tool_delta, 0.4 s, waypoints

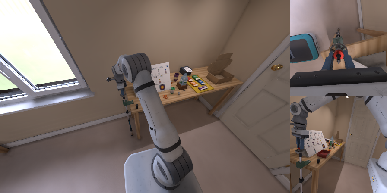R -199 589 626, -1 100 0, -14 0 99, 27. Camera 749, 0 71 70, 100 0 0

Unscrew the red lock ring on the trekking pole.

R499501499500499396473
